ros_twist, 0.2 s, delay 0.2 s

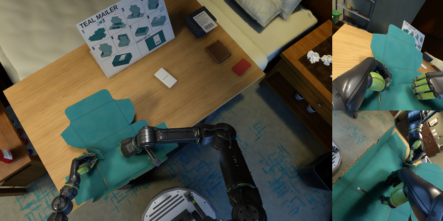R 480 -53 23, 16 -20 -97, 14 97 -18, 40, tips 15 19 125, 21 73 124, 4 74 126, -12 75 122, -28 77 109. L 542 111 51, -1 -90 -44, -100 1 -1, 0, tips 16 -45 121, 21 -56 124, 4 -55 124, -12 -55 121, -28 -57 110. Base. Camera 264 -67 1125, 25 -18 -95, -58 -81 1

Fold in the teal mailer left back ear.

right_twist: {linear: {x: 0.000, y: 0.000, z: 0.000}, angular: {x: 0.00, y: 0.00, z: 0.00}}
right_gripper: {position: 0.054}
right_thumb: {thumb_x: 0.000, thumb_y: 0.000, thumb_z: 0.000}
right_index: {index_x: 0.000, index_y: 0.000, index_z: 0.000}
right_middle: {middle_x: 0.000, middle_y: 0.000, middle_z: 0.000}
right_ring: {ring_x: 0.000, ring_y: 0.000, ring_z: 0.000}
right_little: {little_x: 0.000, little_y: 0.000, little_z: 0.000}
left_twist: {linear: {x: 0.000, y: 0.000, z: 0.000}, angular: {x: 0.00, y: 0.00, z: 0.00}}
left_gripper: {position: 0.000}
left_thumb: {thumb_x: 0.000, thumb_y: -0.032, thumb_z: -0.008}
left_index: {index_x: 0.000, index_y: 0.017, index_z: -0.006}
left_middle: {middle_x: 0.000, middle_y: 0.009, middle_z: 0.000}
left_ring: {ring_x: 0.000, ring_y: 0.009, ring_z: 0.000}
left_little: {little_x: 0.000, little_y: 0.009, little_z: 0.000}
cmd_vel: {linear: {x: 0.000, y: 0.000}, angular: {z: 0.00}}
